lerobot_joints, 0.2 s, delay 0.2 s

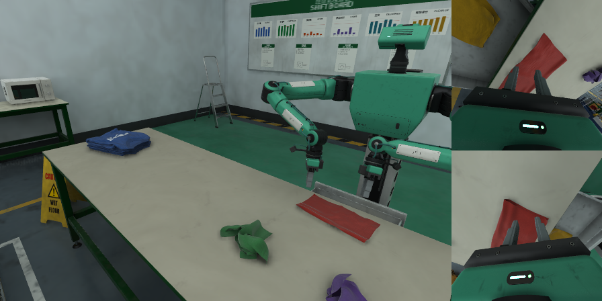R joints 90 36 -114 108 73 -63 -42, 558 -140 890, 16 4 -99, -86 -49 -16, 35. L joints 67 31 -92 121 44 -91 28, 486 74 893, 37 2 -93, 83 44 34, 35. Torso joints 686. Base. Camera 1563 296 1459, -67 -64 -37, -69 72 0
{"right_j1.pos": 90.4, "right_j2.pos": 36.0, "right_j3.pos": -113.6, "right_j4.pos": 108.0, "right_j5.pos": 73.5, "right_j6.pos": -63.1, "right_j7.pos": -42.0, "right_grip.pos": 32, "left_j1.pos": 66.6, "left_j2.pos": 31.0, "left_j3.pos": -92.0, "left_j4.pos": 121.5, "left_j5.pos": 43.6, "left_j6.pos": -90.5, "left_j7.pos": 27.7, "left_grip.pos": 32, "t1.pos": 686.3, "forward.pos": 0.0, "left.pos": 0.0, "turn_left.pos": 0.0}

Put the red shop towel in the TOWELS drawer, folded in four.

{"right_j1.pos": 90.8, "right_j2.pos": 32.7, "right_j3.pos": -113.1, "right_j4.pos": 99.4, "right_j5.pos": 85.6, "right_j6.pos": -66.4, "right_j7.pos": -63.4, "right_grip.pos": 35, "left_j1.pos": 65.0, "left_j2.pos": 26.1, "left_j3.pos": -88.5, "left_j4.pos": 116.9, "left_j5.pos": 47.4, "left_j6.pos": -92.5, "left_j7.pos": 36.4, "left_grip.pos": 35, "t1.pos": 685.9, "forward.pos": 0.0, "left.pos": 0.0, "turn_left.pos": 0.0}
